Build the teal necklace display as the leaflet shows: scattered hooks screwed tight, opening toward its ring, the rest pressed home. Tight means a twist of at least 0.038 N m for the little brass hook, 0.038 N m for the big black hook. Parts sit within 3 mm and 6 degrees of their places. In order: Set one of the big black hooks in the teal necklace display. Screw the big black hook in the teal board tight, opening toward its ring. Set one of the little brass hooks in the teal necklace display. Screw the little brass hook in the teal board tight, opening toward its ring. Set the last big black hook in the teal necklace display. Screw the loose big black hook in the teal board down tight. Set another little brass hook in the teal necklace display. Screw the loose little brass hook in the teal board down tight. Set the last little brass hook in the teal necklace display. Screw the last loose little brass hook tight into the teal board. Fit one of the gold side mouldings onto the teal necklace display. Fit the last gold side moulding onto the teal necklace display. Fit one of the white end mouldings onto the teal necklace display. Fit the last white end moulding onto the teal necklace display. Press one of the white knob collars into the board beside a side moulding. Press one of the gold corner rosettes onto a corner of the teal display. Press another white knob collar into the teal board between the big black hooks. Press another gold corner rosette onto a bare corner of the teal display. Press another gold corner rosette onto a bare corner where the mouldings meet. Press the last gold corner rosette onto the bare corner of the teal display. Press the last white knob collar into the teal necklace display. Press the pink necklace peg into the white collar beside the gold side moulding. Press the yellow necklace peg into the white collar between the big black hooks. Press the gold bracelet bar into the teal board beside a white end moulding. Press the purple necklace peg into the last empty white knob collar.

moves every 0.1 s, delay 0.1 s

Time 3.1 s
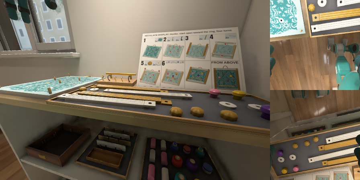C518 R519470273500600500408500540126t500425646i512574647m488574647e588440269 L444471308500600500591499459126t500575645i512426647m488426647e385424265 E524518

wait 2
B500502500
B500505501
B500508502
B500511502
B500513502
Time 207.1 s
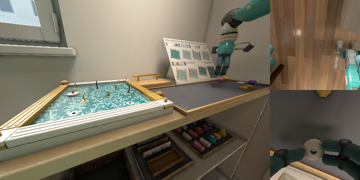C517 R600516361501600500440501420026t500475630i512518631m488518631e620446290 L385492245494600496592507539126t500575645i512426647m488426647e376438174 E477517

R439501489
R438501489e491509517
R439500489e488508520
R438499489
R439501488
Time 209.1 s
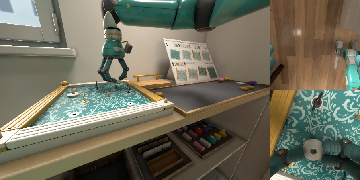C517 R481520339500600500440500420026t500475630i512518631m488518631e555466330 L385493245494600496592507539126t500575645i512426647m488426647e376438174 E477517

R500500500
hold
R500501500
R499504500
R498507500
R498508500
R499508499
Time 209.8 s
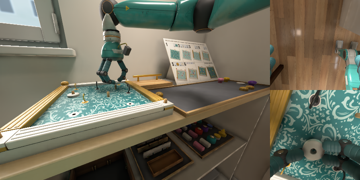C517 R479522339500600500440500420026t500475630i512518631m488518631e554467330 L385493245494600496592507539126t500575645i512426647m488426647e376438174 E477517

R500508499
R500510500
R500511500
R500510500
hold
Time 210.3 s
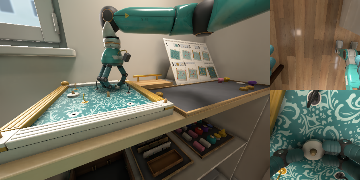C517 R479527339500600500440500420026t500475630i512518631m488518631e554470330 L385493245494600496592507539126t500575645i512426647m488426647e376438174 E477517

R500504499t500505499
hold
Rt500506499i500495498m500496498
Rt500504499i500496499m500497499
R500503500t500501500i500499500m500499500
Rt500499500i500501500m500501500
R500501500t500498500i500502500m500502500
R500498499t500496500i500504500m500504500
R501490500t500497500i500503500m500503500
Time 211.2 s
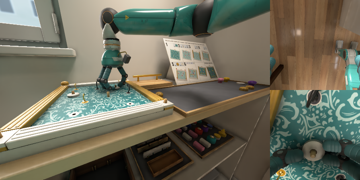C517 R479527339500600500440500420027t500474628i512519631m488518630e554470330 L385493245494600496592507539126t500575645i512426647m488426647e376438174 E477517

R505482501500501500500t500499500i500504500m500504500
R520477501500505500500t500502501m500503500
R537477501500509500500t500503501
R553483503500512500500
R562491503500514500500
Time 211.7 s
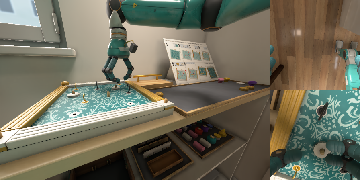C517 R485519339500600500436500423033t500473629i512523631m488523631e562465330 L385493245494600496592507539126t500575645i512426647m488426647e376438174 E477517

R565497503500514499500
R565499503499514499500
R565500503499513500500e556486472
R566500503499513500500e552481466
R566500503500514499500
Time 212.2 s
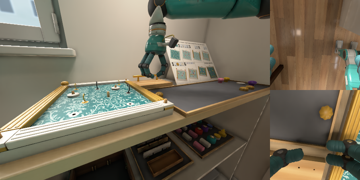C517 R519516341500600500418500442032t500475629i512524631m488523631e594460318 L385493245494600496592507539126t500575645i512426647m488426647e376438174 E477517

R565500503500514499500
R565499503500514500500
R566499503500513500500
R566499503500513499500
R565500503499514499500
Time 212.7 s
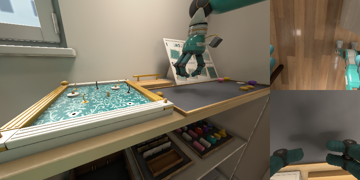C517 R559516342500600500405500468032t500475629i512524631m488523631e617448295 L385493245494600496592507539126t500575645i512426647m488426647e376438174 E477517

R565500503499514499500
R566500503500513499500e510487469
R565501503501513500500e508491473
R565503503500514500500
R559507502500513499500
